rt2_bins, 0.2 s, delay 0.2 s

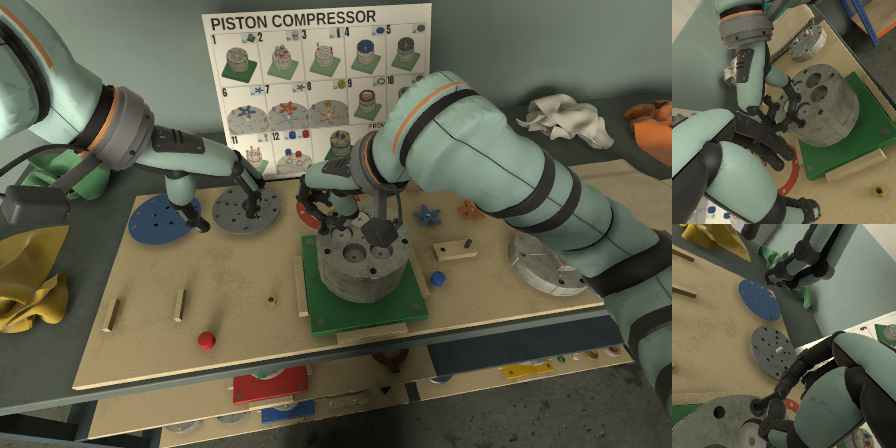R 468 9 144, 3 7 -100, 60 80 7, 0, tips 15 29 90, 17 44 92, 6 38 53. L 430 115 198, -1 0 -100, -44 90 0, 38, tips 13 -13 105, 18 -64 106, 3 -64 105. Base. Head -1 37. Camera 207 -1 460, 63 -1 -78, -2 -100 0

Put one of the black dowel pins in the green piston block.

0 128 128 127 128 128 128 255 128 128 128 128 128 128 128 128 128 128 128 128 128 128 128 133 128 128 128 128 128 128 128 128 128 128 128 128 128 128
